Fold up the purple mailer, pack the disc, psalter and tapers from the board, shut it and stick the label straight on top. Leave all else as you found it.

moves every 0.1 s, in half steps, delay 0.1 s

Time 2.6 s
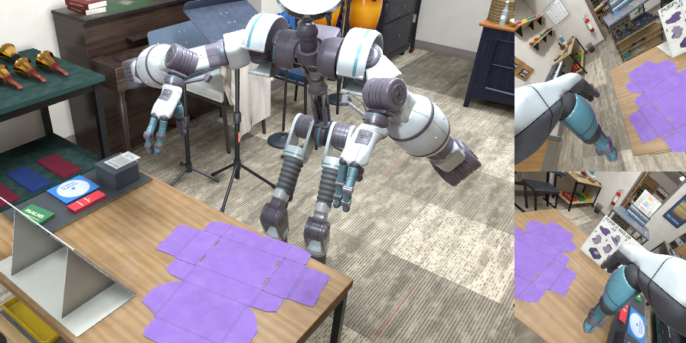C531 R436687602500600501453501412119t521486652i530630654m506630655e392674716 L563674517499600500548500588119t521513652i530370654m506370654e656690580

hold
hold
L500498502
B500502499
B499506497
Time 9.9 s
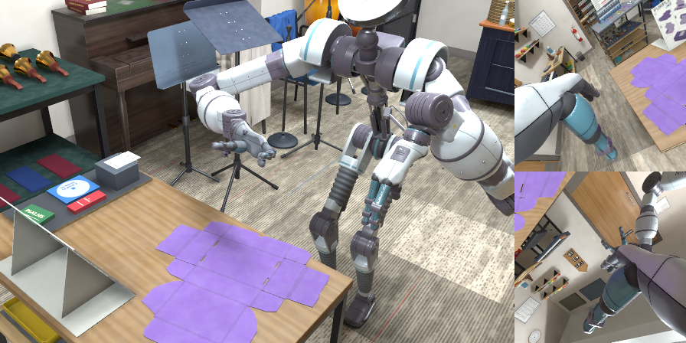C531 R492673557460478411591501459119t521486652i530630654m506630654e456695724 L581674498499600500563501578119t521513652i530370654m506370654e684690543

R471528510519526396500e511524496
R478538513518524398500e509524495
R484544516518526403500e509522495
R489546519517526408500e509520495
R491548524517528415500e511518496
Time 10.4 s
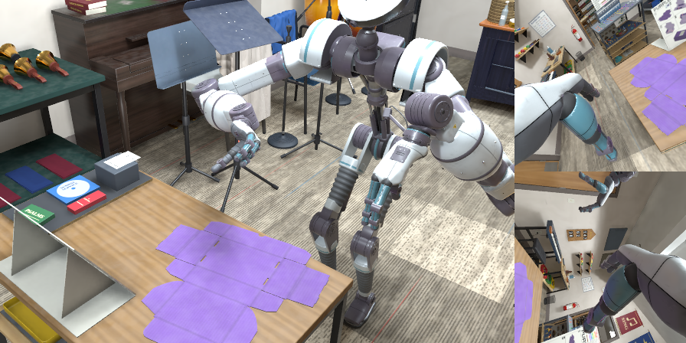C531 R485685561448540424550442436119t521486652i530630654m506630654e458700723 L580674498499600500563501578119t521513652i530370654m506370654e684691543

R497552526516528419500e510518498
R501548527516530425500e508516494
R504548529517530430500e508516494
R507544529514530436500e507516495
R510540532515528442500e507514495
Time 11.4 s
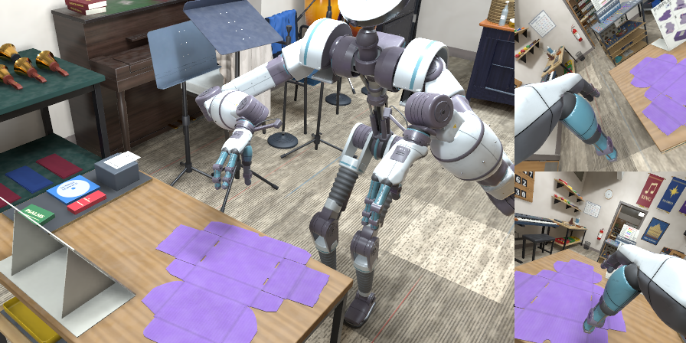C531 R490710578500590457445464425119t521486652i530630654m506630654e462708723 L581674498499600500563501578119t521513652i530370654m506370654e684690543

R510522522512518473500
R509516521510516479500
R509514518508512484500
R507508514506510490500
R504506508504506493500
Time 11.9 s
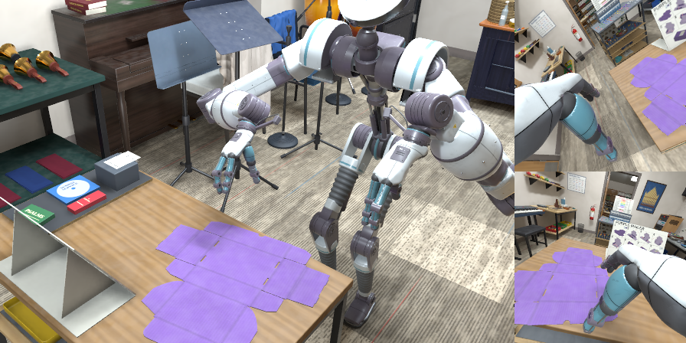C531 R493715583513592463429483432119t521486652i530630654m506630654e463710722 L581674498499600500563501578119t521513652i530370654m506370654e684690543

R502504504502504494500
R502502501
hold
hold
R503504497e497496500 L494504500
R517524486493502496500t500503501i500497501m500496500 L468520504502500507500t500497501i500503501m500504500
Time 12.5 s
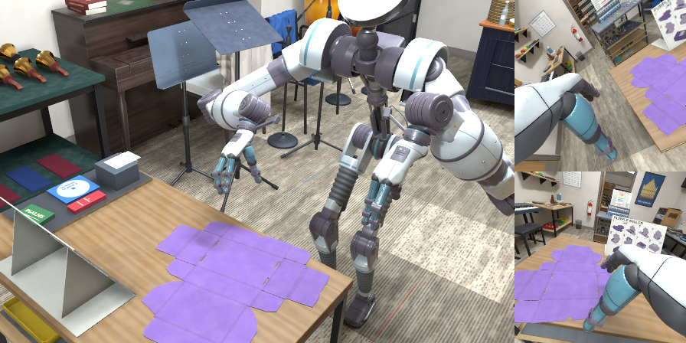C531 R493715584515592464426486434119t521486652i530630654m506630654e464711722 L581674498499600500563501578119t521513652i530370654m506370654e684690543

R534548471484506492500t500507501i500493501m500493500 L437538510505498512500t500493501i500507501m500507500
R547570459478508489500t500510501i500490501m500490500 L414554512506498515500t500490501i500510501m500510500
R551576454475510489500t500511500i500490500m500489500 L404558511506498518500t500489500i500510500m500511500
R554578454473510488500t500510500i500490500m500489500e570584501 L403560513506498521500t500490500i500510500m500511500
R554578457473508488500t500510500i500490500m500489500e574580505 L403560516506498521500t500490500i500510500m500511500
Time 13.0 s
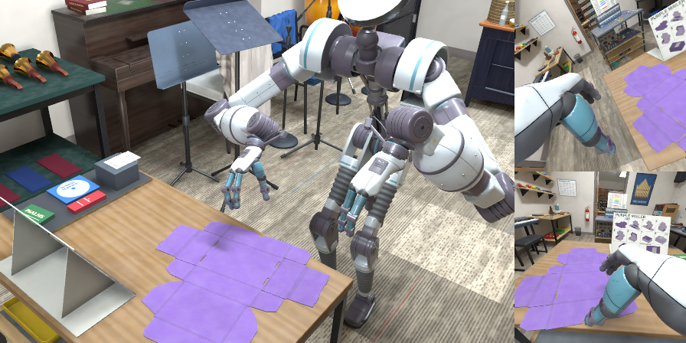C531 R502728576519585451422483440102t522497653i530619655m506620654e473724721 L564684501489599504562504578102t522503653i530381655m506380654e674699544

R542584465478506492500t500511500i500490500m500489500e571570512 L403560516505500519500t500489500i500510500m500511500
R528588476484506494500t500511500i500489500m500489500e561556517 L402560514505500519500t500489500i500510500m500511500
R512574489t500512500i500489500m500489500 L402560514506498521500t500489500i500511500m500511500
R503554497t500511500i500489500m500489500 L402560514506498521500t500489500i500511500m500511500
R500526500t500510500i500489500m500489500 L403562516505498519500t500490500i500511500m500511500
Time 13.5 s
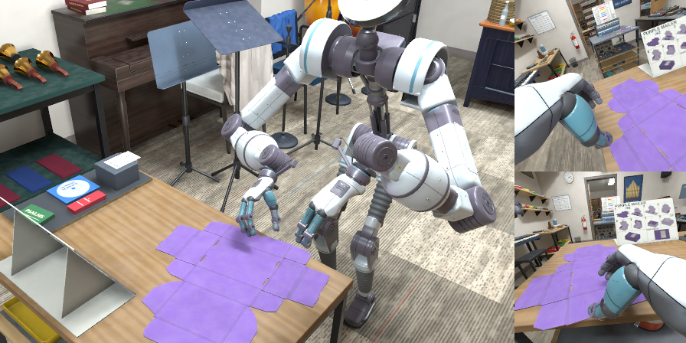C531 R512748567522575437418479447069t522513653i530602655m506602654e489740724 L538699504472595510560509580069t522487653i530398655m506398654e660713550

Rt500508500i500495500m500495500 L403562516503498521500t500491500i500505500m500505500
Rt500502500i500495500m500495500 L403562513505496522500t500498500i500505500m500504500
Rt500502500i500498500 L402562514506496521500t500498500m500502500
Ri500497500m500499500 L402562514506498521500m500501500
Rt500507499i500494499m500498499 L403562516505498519500t500493499i500506499m500503499
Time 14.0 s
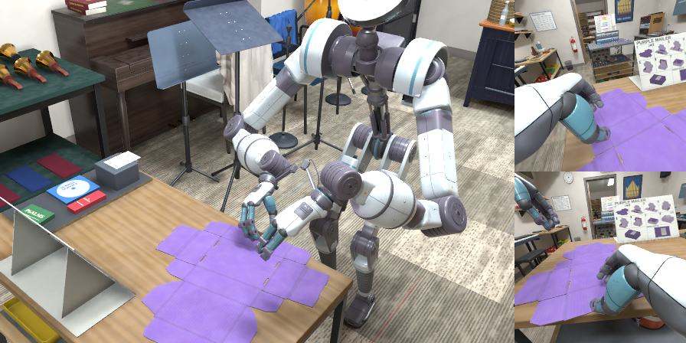C531 R512751567521575437418479447048t522523653i530591655m506591654e490741725 L512714508456588515556514582048t522477653i530409655m506408654e645726559

R500502500t500502500i500500499m499500500 L403562516505498519500t500498500i500500499m500501500
Ri500502500m500500501 L402560514505498522500i500499500
Rm500501500 L402562514505498522500
L405566514505496519500t500501500
L420574511504496517500e453522541
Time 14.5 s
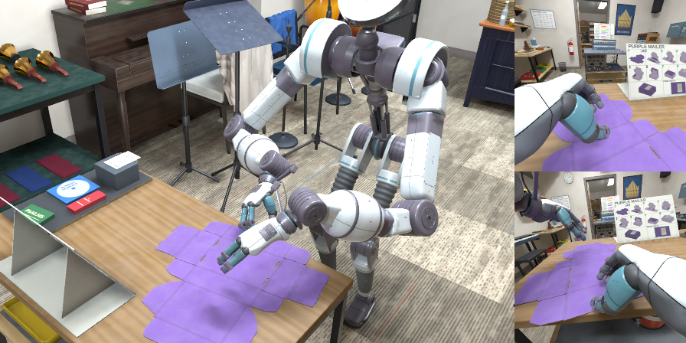C531 R512751567521575437418479447045t522526653i530591655m506591654e490741725 L483731513440577520552519583044t521474653i530410655m506410654e625737572

L440582510503498513500
L469574503501498508500
L490558502
R500506500 L501540498
R500514500 L503526500
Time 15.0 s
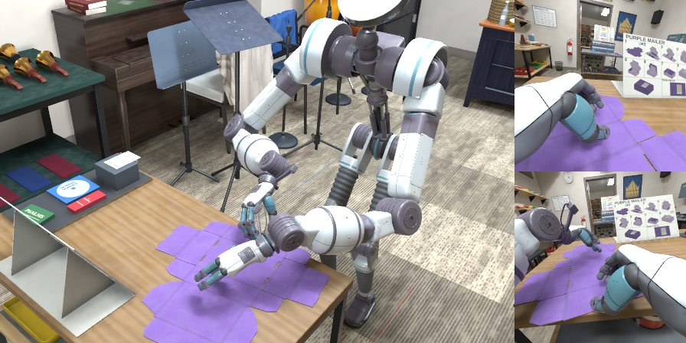C531 R512752567521575437418479447045t522526653i530591655m506591654e490741725 L472747514434572521550521584045t521474653i530409655m506410654e620740577

R500518500 L501518498
R500516500 L500518500
R500514500
Rt497498500
hold
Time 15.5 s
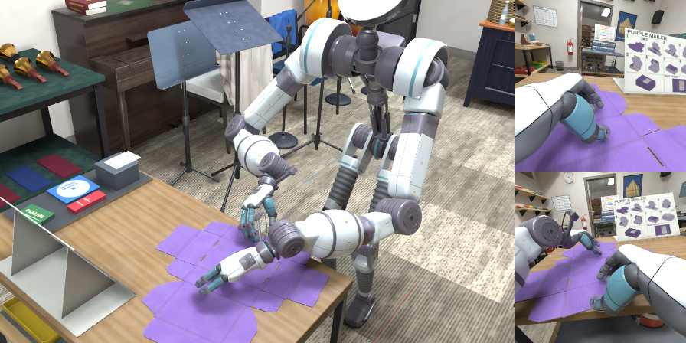C531 R512754568522574437418479447043t524527653i530591655m506591654e491742726 L472752515433572520549522584044t522474653i530409655m506410654e621741579

Rt495496501 Lt499502500
L498506499
Rt494496501 L498510499t498502501
R497512497t494495500 L500514497t498503501
R488512505 L508514491t497503501
R477512515t493494500 L513514485
R468510523e481482531 L522512480t493504500
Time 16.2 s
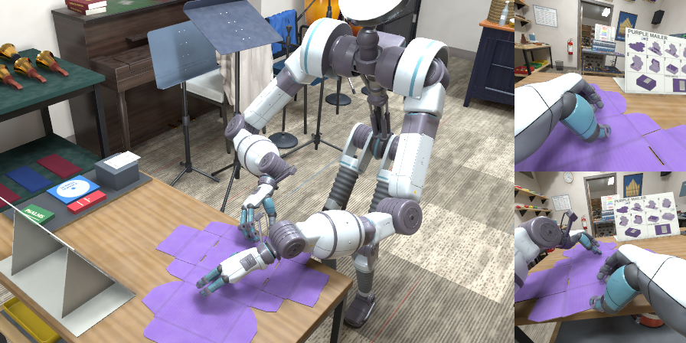C531 R512754568522574437418480447044t525527653i530591655m506591654e491741726 L473753514433572521549521584043t526473654i530409655m506410654e621741579

R463510526t489495500 L532510477t491503500
R454508527 L538510477t490504500
R448510524t488495500 L539510478t489504499
R442510522t487496499 L545512480t489504499
R436512520e471464531 L548514483t489504499
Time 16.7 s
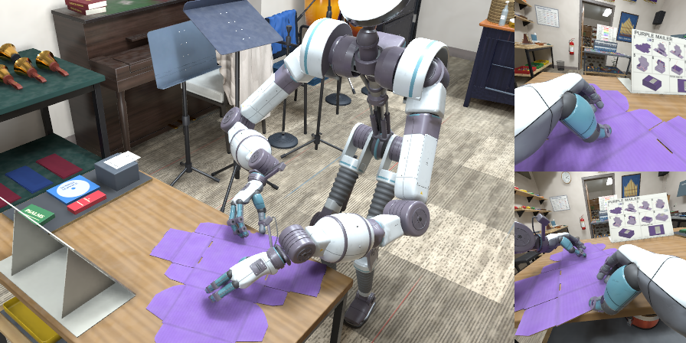C531 R502754574522574436417480448046t525524654i530591655m506591654e486736734 L481752509433571520549522585044t525474654i530409655m506410654e628741576

R433512514t487498499e468464526 L551512486t488505500
R430512509t486499499 L552512491t487505500
R431512502t486501499 L552514497
R430512496t485502498 L550514500t488507500
R432512490t485504498 L547516503t488508500
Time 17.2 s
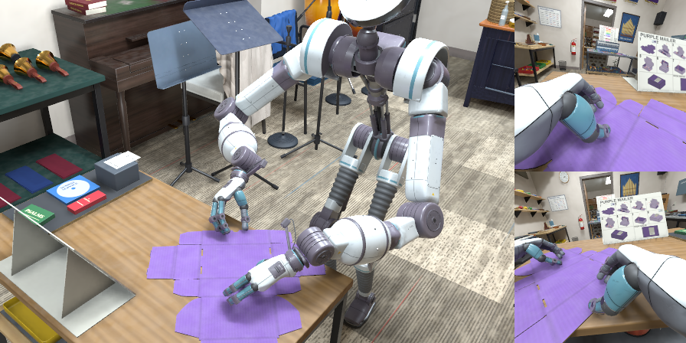C531 R487753577523574437417480448051t524520654i530591655m506591654e479728740 L493752507433571520549522585042t523472653i530409655m506410654e639742576

R435514487t485505498 L545516509
R440514484t486507498e484482492 L541516511t487509500
R447514482t486507498 L537516512t488510500
R453514481t487508498 L531516513t487512500
R462516484t488507498 L525518511t488512499
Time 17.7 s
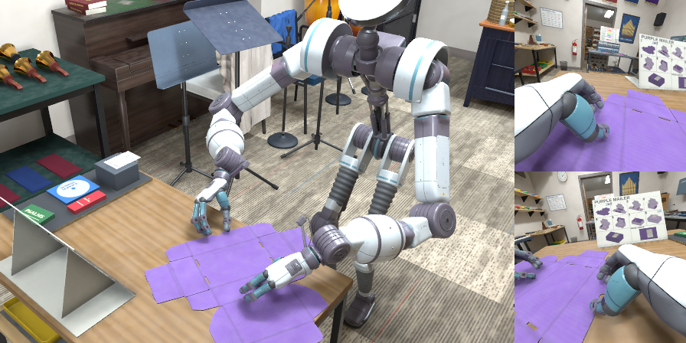C531 R472753574523574437417481447049t520522653i530591655m506591654e474722738 L504752510433571520548522585041t522471653i530409655m506410654e650744578

R476516488t488508498 L515516504t488513499
R487516494t489507498 Lt488513499
L501516498t488513500
Rt490505498 L500518500
R494512498 L500516500
R498498499t491505499 L497502497t489513500
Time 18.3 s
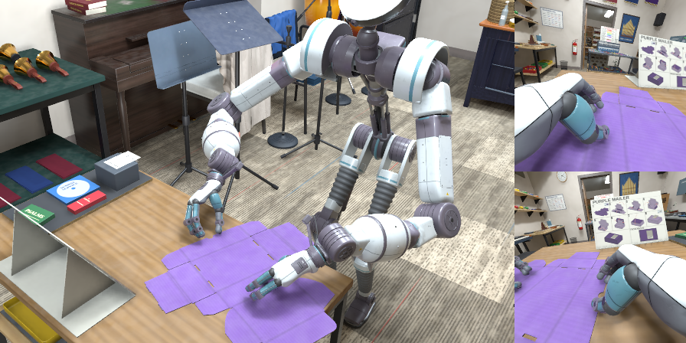C531 R468753572523574437417480447045t519525653i530591655m506591654e473721736 L508752511433571520549522585044t521473653i530409655m506410654e653745579

R507484501 L489490491e494488485
R536482510t496502500 L466490472
R567490517t506497501 L448496454t494506500
R568506518t509495501e520520514 L433500443t498499500
R547514513t508496501 L430504444t501495500
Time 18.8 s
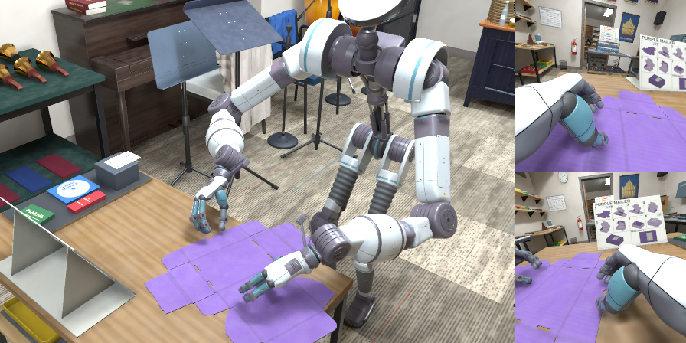C531 R475750574521575437417479448041t513530652i530591655m506591654e474723738 L501750506434572521549521584057t513487653i530410655m506410654e647741574

R522522505 L444508455t503493500
R507526501t502499500 L462514471t505492500
R500518500 L483520486t505493500
L497526495t504493500
R488510495 L514524499t502495500
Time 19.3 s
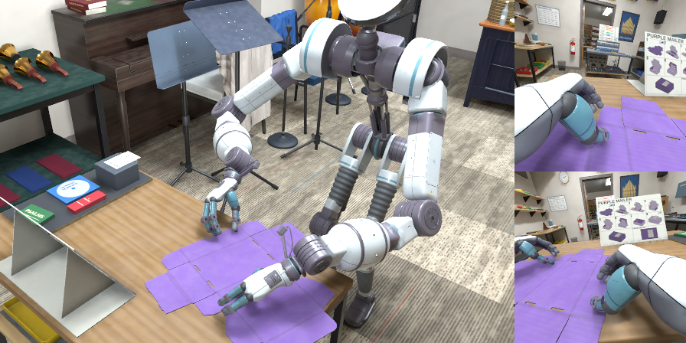C531 R482754576521574437417479448043t523528653i530591655m506591654e477726739 L489751497434572521550521584048t519478653i530410655m506410654e633735569

R475508495t497496501 L526520501t499496500
R464508493t496497501 L536514504
R458508491 L543510505t493502500
R455508488t493500500 L548510511t492504500
R452508486t492502499 L551510514t492506500
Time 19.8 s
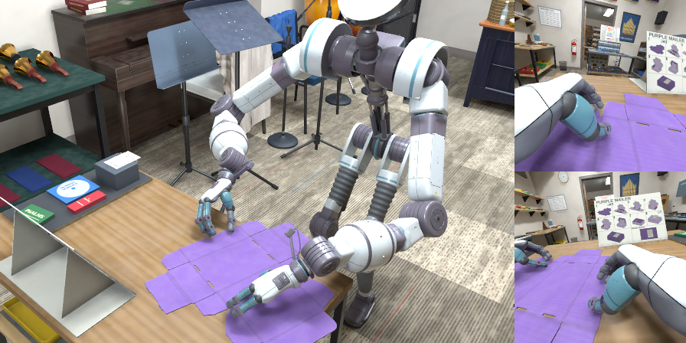C531 R476754575522574437417480447048t526523654i530591655m506591654e475724739 L496753497433572520549522584039t526469653i530410655m506409654e639738571

R450508482t491503499e484486484 L553510521t491508500
R448508478t490503499 L556510523t491510501
R448508472t490503499 L555512531t491511501
R451510465t491502499 L554512535t491511501
R452510460 L555514541t490512501
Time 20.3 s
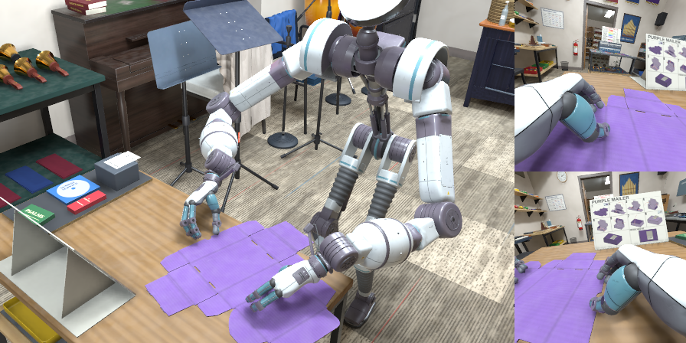C531 R464753571522574437417480447046t523524653i530591655m506591654e471720734 L509753503433571520548522585040t524470653i530410655m506410654e653741574

R454510456t492502499 L552514546t490512500
R456512450e491496451 L547514553t489513500
R460512445 L542514556
R465512442 L536516559t489515500
R470512439 L533516564501502498500t489515500
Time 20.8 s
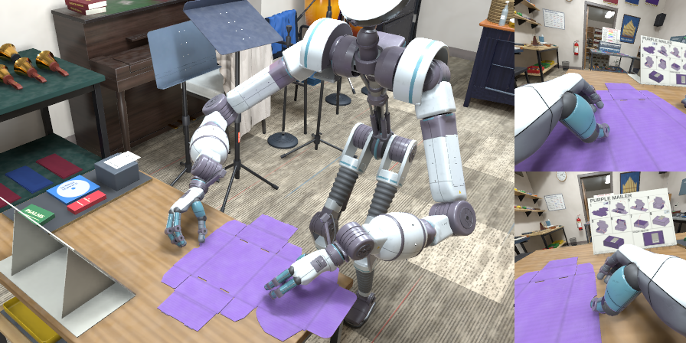C531 R454753559522574437418480447047t521524653i530591655m506591654e468718723 L522752515433571520548522585041t522471652i530410655m506410654e668745582

R476512438 L526516566t489517501
R481512435t494504499 L520516566t490518501
R487514434 L513516568t490519501
R494514435e510506438 L509518567
R499514439t495504500e512506442 L501518564t490520500
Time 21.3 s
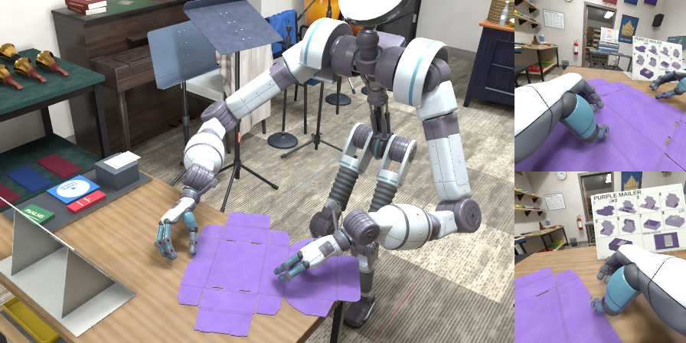C531 R449753544523574437418480447047t520524653i530591655m506591654e469718707 L528752531433571520548522585041t521471653i530410655m506410654e676749592

R502514439t495504500 L495518561t490520500
R506514443t496504500 L492518559t490520500
R509514445 L491518555t490520500
R511514452 L487518549t491517500
R512516455t497505499 L484518547
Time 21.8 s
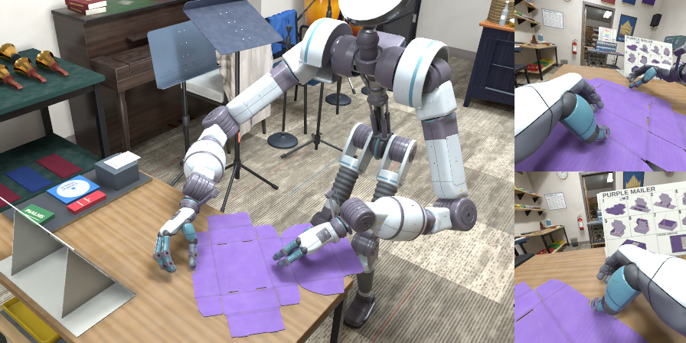C531 R451753530523575437418480447047t520524654i530591655m506591654e471718693 L528752545433571520549522585044t521474653i530410655m506410654e677754601

R513516459 L484518541
R511516465t498505499 L485518534t492518501
R506514477 L488518524t493519501
Lt493520501
Rt499504500 Lt494521501
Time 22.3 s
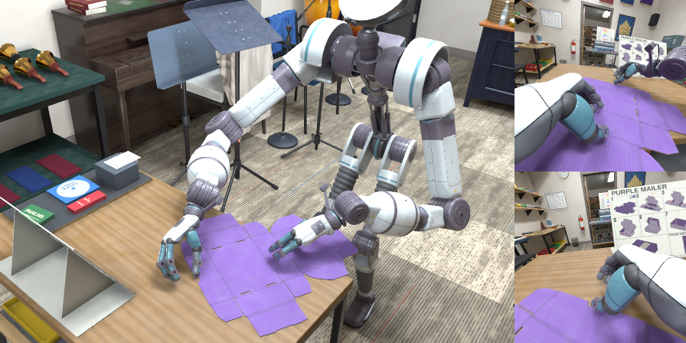C531 R455753523522575438418480447045t520526653i530591655m506591654e474720685 L525752554433572521549522584042t520472653i530410655m506410654e674757607

L498520506
hold
R498516493t500504499 Lt495522500
R498518490 L495520509
R501518483 L486520520t496523500e494508516
R506516474 L475518533e484514523
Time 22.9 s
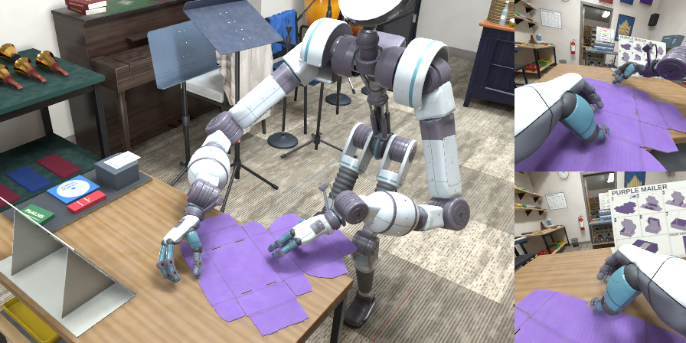C531 R455753522522575437418480447046t522525653i530591655m506591654e475720685 L524752554433572521549522584043t521473653i530410655m506410654e674757607

R512514463 L463518544t495522500
R515514460e518506466 L454518552
R521514460t498505500 L445518553
R525516461 L441518552
R529516462t498506500 L439518548t494520500
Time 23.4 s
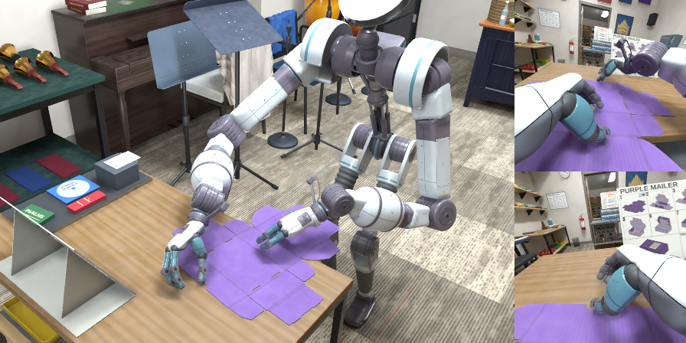C531 R460753515522575438418480447047t521524653i530591655m506591654e477720678 L514752565433572521549521584045t522475653i530410655m506410654e665761612

R531516463 L438518542
R529518469 L445518535
R525518477t501505500 L454520527t496520501
R514520483 L472520518t498520501
R506518487t503503500 L484520513
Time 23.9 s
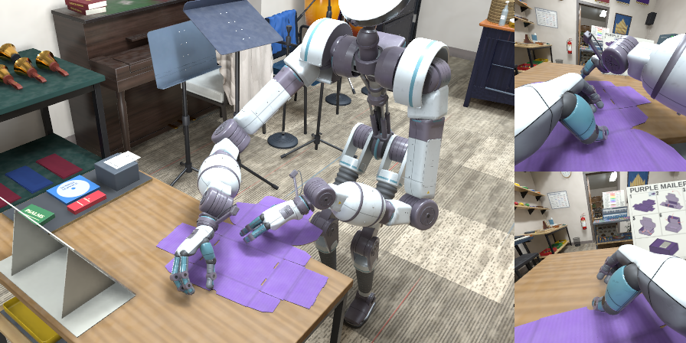C531 R467753509522575438418480447043t519527653i530591655m506591654e481722673 L502752572434572521549521584044t519474653i530410655m506410654e651764618

Rt503502500 Lt499521501
Rt504502500 Lt500521501
R499512489t504501501 L495516506t502514501i500502500m500502500
R501486490t505501501e498494496 L495492506t503506501i500505500m500505500
R502454488 L498466509t503504501i500505500e501494483
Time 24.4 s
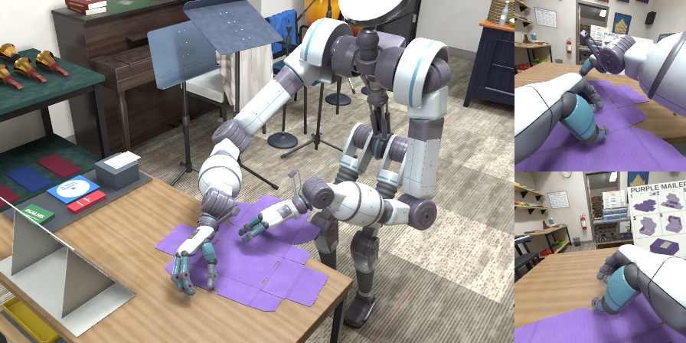C531 R467753509522575438418480447045t520526653i530591655m506591654e482722672 L501752572434572521550521584043t519474653i530411655m506411654e650764618

R500422494502498501500t501499500 L522448514500500503500i500506500m500505500e522492477
R500418503510494501500t499497500 L553454524502502504500i500506500m500505500e549494489
R500438506520488504500 L580474541506504505500i500506500m500505500
R502468504530482504500t499499500 L595490548506506505500i500506500m500505500
R499486504534480503500 L599508547506506505500i500506500m500505500
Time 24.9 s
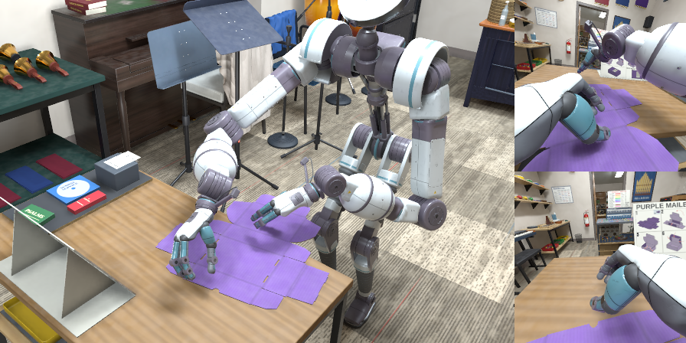C531 R467737509524581446421483441045t522526654i530591655m506591654e475712670 L513742580432570524550520584038t521477654i530420655m506419654e658763617

R497488503534478503500 L591518545506506505500i500506500m500505500
R499492504536478504500 L559532529505506504500i500506500m500505500
R499490504536480504500 L524542512i500506500m500505500
R499492502536480504500 L503532500i500506500m500505500
R499494502536480504500 L498516499i500506500m500505500
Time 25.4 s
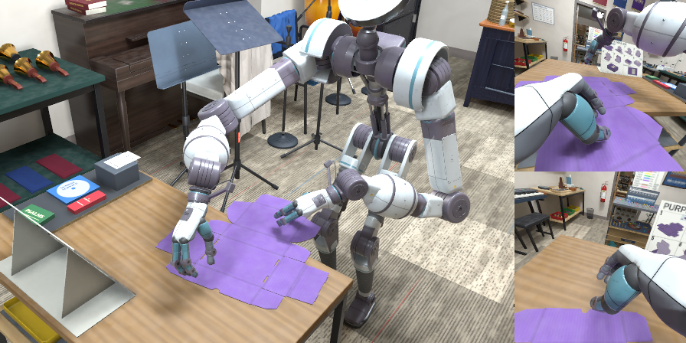C531 R467735511528594478434502425045t522526654i530591655m506591654e471695660 L528748587431567528553520582029t522477654i530429655m506426655e682760624

R500492503536480504500 Li500506500m500505500
R502492504535480505500 L500502500m500505500
R503492503535480505500 L502508501m500505500
R502494501535480505500 L500518500t500488499i500505498m500502499
R502496501533480504500 L500522500t500493500i500500499m500501500
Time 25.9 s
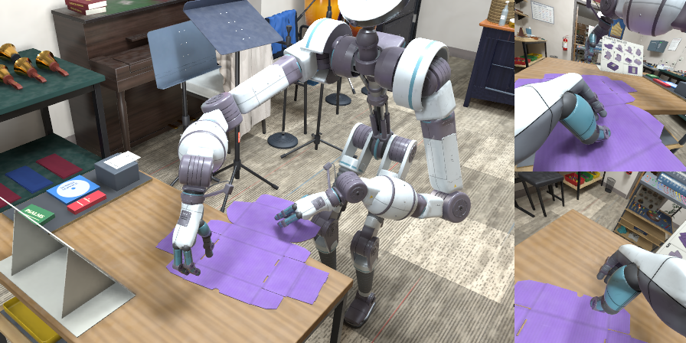C531 R467733514525596513448525418045t522526654i530591655m506591654e475682644 L528750587431567528553520582022t522477654i530436655m506434655e682760625

R502496501533482504500 L500522500t500491500i500499500m500501500
R502496501526486503500 L500522500t500493500
R503496503519490503500 L502522501t500492500
R500500503509494502500 L502514501t500492500
L499506502t500493500
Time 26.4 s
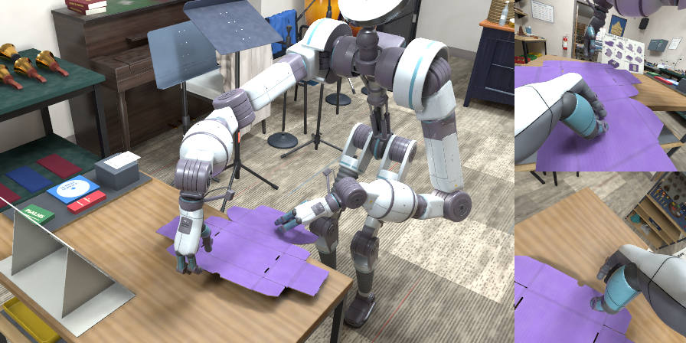C531 R467732515520591537458542420045t522526654i530591655m506591654e486672629 L528755587431567528553520582007t522463653i530436655m506435654e684760626

Lt500493500
Lt499493500
Lt499494500
Lt500494500
R502516504 Lt501495499i500503499m500501500
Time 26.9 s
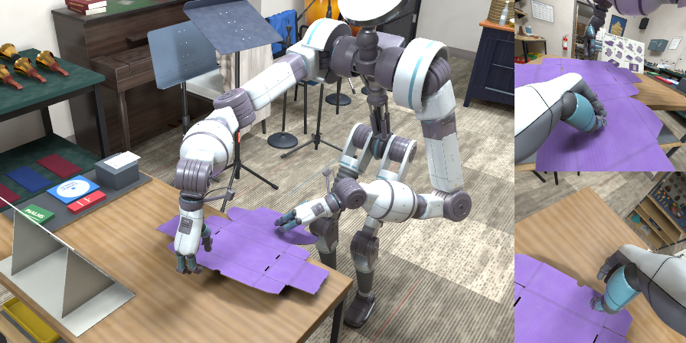C531 R467732515519591537458542419045t522526654i530591655m506591654e487672629 L528756587431567528553520582000t521452654i530435655m506436654e684760627

R505540512 Lt502486495i500509496m500504498
R507560519500498500500 Lt502478492i499515494m500507497
R508564522e484534526 Lt502483494i499511496m500504498
R511550525500498500500 Lt501492497i500506498m500501500
R514532527 Lt501501499i501501499m500498501
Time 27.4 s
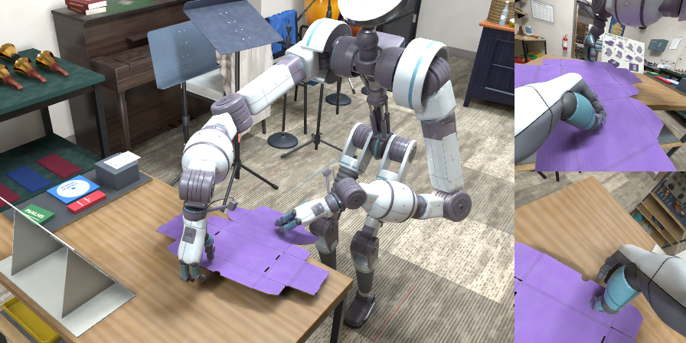C531 R469743519518591538459542419045t522526654i530591655m506591654e484678633 L528756587431567528553520582000t521448653i529436655m506439653e684760627

R514516527 Lt500501499
R514508527
R509508521 L500490500i500501500
R505510509 L500470500e495500488
R500512503 L498452496500498500500e483502486
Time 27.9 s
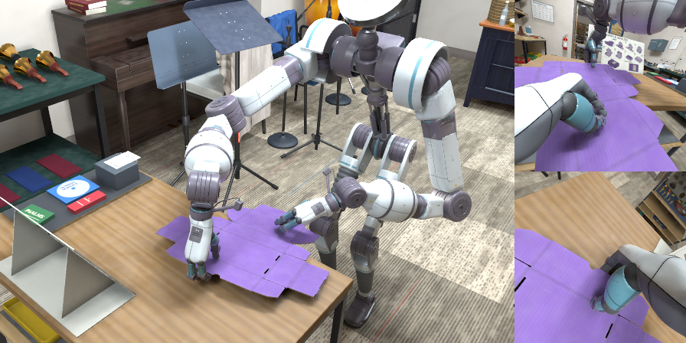C531 R472747525518591538459542419045t522526654i530591655m506591654e479684641 L528753587431567528553520582000t521451652i531436655m506438654e683760626

R500514500 L492448491500494500500t501498500e471506491
R500512500 L480454478501486498500e445516509
R502514501 L464468462501476496500i499502499
R500510503 L454482449500468494500
R499506502 L448488444498464493500e397520520
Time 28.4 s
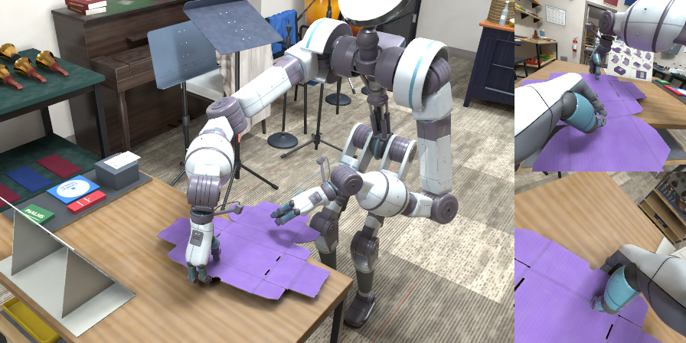C531 R472750526518591538459542419045t522526654i530591655m506591654e480685641 L523743581429568520543518589000t521451653i530436654m506437654e672763627

L447490442498462493500e409508484
L446488439498462493500e418498460
L448490441497462495500t501497499e420492449
L448488441497462495500e421486442
L448494441498462493500t501497500e421482436
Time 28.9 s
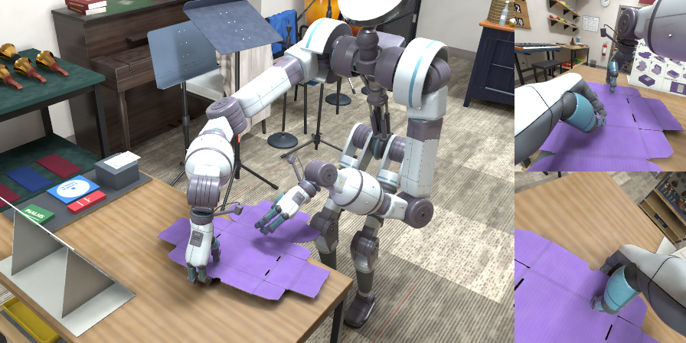C531 R472751526518591538459542419045t522526654i530591655m506591654e480685641 L509741565430572497513517598000t521450652i530436654m506437654e649765623

L446496439498462493500e420474430
L456518453498470496500e448472431
L476546472500484497500t501498499e497474432
L495560491500494497500e524484450
L503546497e524494478
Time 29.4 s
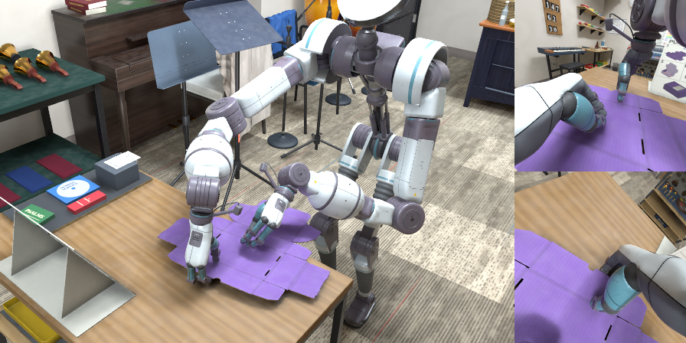C531 R472751526518591538459542419045t522526654i530591655m506591654e480685641 L499747553436574480490517598000t521450653i530435654m506437654e635759606

L500530500e514500499
Ri500499500 L499528502e510502506
L499528502e508504506
Ri500497500
hold
